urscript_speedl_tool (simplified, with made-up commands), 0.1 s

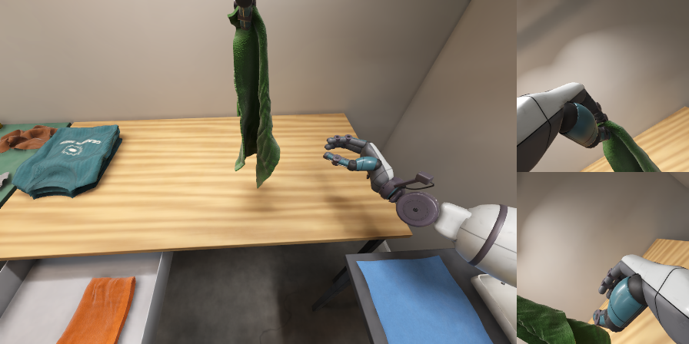R 212 421 455, -95 -1 32, 32 0 95, 35, tips 21 30 153, 30 85 154, 6 85 155. L -26 107 491, 1 90 44, 1 44 -90, 0, tips 23 -48 154, 32 -64 155, 11 -63 155. Base. Head 0 49. Camera 1498, 0 75 66, 100 0 0

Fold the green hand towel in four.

right: speedl(in_tool([0.000, 0.000, 0.000, 0.00, 0.00, 0.00]), a=5)
right: rq_move(181)
right: set_thumb([0.000, 0.000, 0.000])
right: set_index([0.000, 0.000, 0.000])
right: set_middle([0.000, 0.000, 0.000])
left: speedl(in_tool([0.002, 0.010, -0.003, -0.05, 0.09, 0.29]), a=5)
left: rq_move(255)
left: set_thumb([0.000, 0.000, 0.000])
left: set_index([0.000, 0.000, 0.000])
left: set_middle([0.000, 0.000, 0.000])
set_base([0.000, 0.000, 0.00])
set_head([0.00, 0.00])
